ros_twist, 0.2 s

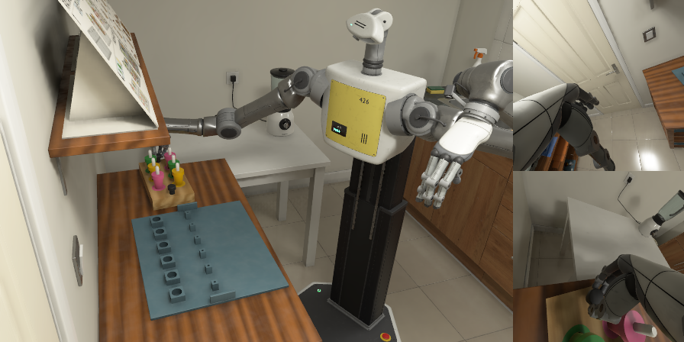R 401 -818 949, 22 9 -97, -89 -39 -24, 29, tips 15 27 135, 26 73 135, 6 72 135, -11 46 61. L 510 483 1426, 0 0 -100, -100 0 0, 104, tips 9 10 133, 25 -112 135, 7 -113 135, -11 -113 131. Base. Camera 1328 794 1901, -60 -63 -49, -73 68 2

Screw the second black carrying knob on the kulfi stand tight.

right_twist: {linear: {x: 0.000, y: 0.000, z: 0.000}, angular: {x: 0.01, y: -0.02, z: 0.78}}
right_gripper: {position: 0.029}
right_thumb: {thumb_x: 0.000, thumb_y: -0.005, thumb_z: 0.000}
right_index: {index_x: 0.000, index_y: 0.005, index_z: 0.000}
right_middle: {middle_x: 0.000, middle_y: 0.006, middle_z: 0.000}
right_ring: {ring_x: 0.000, ring_y: 0.000, ring_z: 0.000}
left_twist: {linear: {x: 0.000, y: 0.000, z: 0.000}, angular: {x: 0.00, y: 0.00, z: 0.00}}
left_gripper: {position: 0.104}
left_thumb: {thumb_x: 0.000, thumb_y: 0.000, thumb_z: 0.000}
left_index: {index_x: 0.000, index_y: 0.000, index_z: 0.000}
left_middle: {middle_x: 0.000, middle_y: 0.000, middle_z: 0.000}
left_ring: {ring_x: 0.000, ring_y: 0.000, ring_z: 0.000}
cmd_vel: {linear: {x: 0.000, y: 0.000}, angular: {z: 0.00}}
